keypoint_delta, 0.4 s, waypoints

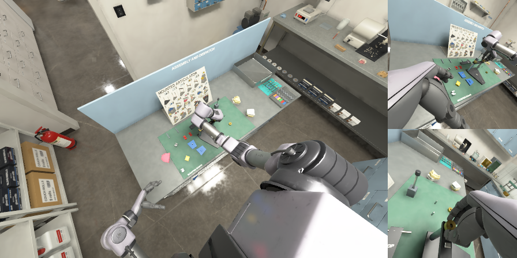R 147 813 444, 0 100 1, 95 -1 31, 18, tips 14 30 124, 22 63 126, 5 64 125, -12 43 56, -28 40 51. L -165 718 -36, 82 55 16, 32 -21 -92, 96, tips 15 12 123, 26 -105 124, 5 -106 125, -16 -106 122, -40 -102 103. Base. Head -48 66. Camera 962, 0 91 41, 100 0 0

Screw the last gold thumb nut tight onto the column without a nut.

R500501500495500499505500498t500499500i500501500m500501500r500500500l500500500 L500500500i500500500m500500500 B500500500
